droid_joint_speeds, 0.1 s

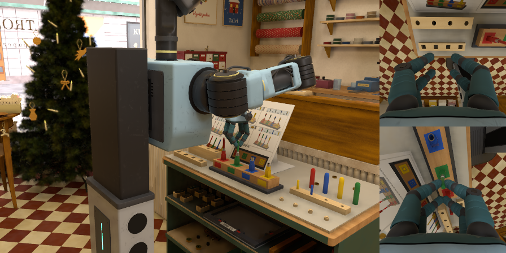R joints 100 6 -103 90 -79 78 96, 406 55 138, -2 -1 -100, -97 24 2, 1, tips 19 -8 131, 19 9 131, -19 5 130, -19 -5 130. L joints 117 77 -111 128 -82 90 -40, 370 282 195, 0 -1 -100, 0 -100 1, 30, tips 18 23 131, 19 -23 131, -19 -23 131, -19 23 131. Torso joints 689. Base. Camera -482 -802 481, 60 77 -23, 79 -61 1

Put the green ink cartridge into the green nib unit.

[-0.03, -0.01, 0.01, 0.04, -0.05, 0.02, -0.57, 1.00, 0.000, 0.000, 0.000, 0.000, 0.000, 0.000, 0.000, 0.000, 0.000, 0.000, 0.000, 0.000, 0.00, 0.00, 0.00, -0.01, 0.00, 0.00, 0.00, 0.73, 0.000, 0.000, 0.000, 0.000, 0.000, 0.000, 0.000, 0.000, 0.000, 0.000, 0.000, 0.000, 0.000, 0.000, 0.000, 0.00]
